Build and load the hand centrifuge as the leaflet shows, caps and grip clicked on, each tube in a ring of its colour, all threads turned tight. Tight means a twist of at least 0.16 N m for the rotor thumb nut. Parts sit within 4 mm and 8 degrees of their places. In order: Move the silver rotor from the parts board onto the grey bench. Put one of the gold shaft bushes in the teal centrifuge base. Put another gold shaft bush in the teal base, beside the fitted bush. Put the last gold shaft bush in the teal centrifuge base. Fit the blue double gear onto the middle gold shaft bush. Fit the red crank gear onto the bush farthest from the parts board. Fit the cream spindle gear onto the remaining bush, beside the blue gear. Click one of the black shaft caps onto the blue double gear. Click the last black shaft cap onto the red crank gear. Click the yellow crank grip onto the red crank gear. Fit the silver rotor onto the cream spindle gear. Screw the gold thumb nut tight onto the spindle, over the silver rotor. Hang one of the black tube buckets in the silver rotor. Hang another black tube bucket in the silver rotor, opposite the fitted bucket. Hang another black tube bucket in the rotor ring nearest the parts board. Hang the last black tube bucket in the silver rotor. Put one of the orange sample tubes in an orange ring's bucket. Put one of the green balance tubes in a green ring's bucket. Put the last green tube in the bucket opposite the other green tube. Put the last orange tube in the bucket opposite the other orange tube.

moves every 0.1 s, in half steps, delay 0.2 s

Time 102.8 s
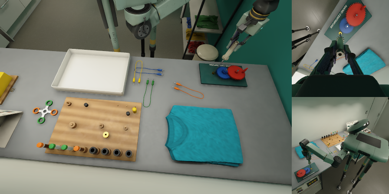C564 R608623378500600500558500418020e567592453

R500512500
R500510500
R500510500
R500510500
R500510500
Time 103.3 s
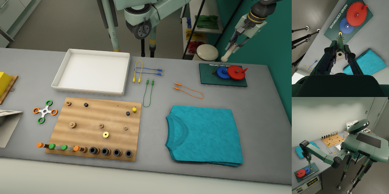C564 R608626378500600500558500418020e567593453

hold
hold
R499500499500502500500
R499502499500532500500
R500502500500564500500
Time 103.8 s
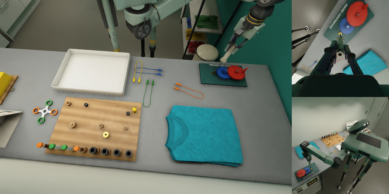C564 R608627378500600500558500418020e567594454

R500504500500526500500
R500504500500458500500
R500504500500416500500
R500504500500412500500
R500504500500468500500
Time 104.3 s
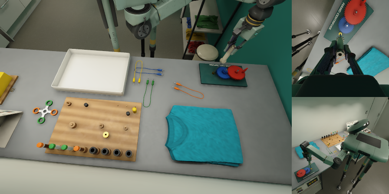C564 R607628378500600500563500422020e567594454

R500504500500540500500
R501502501500552500500
R500500500500526500500
hold
R500500500
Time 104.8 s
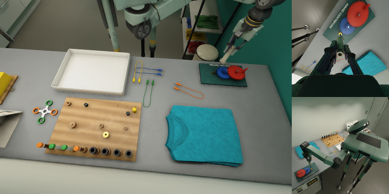C564 R608629378500600500558500419020e568595454

hold
R500516500e496494504
R500538500e492490509
R500554500e495500512
R500558500
R500558500
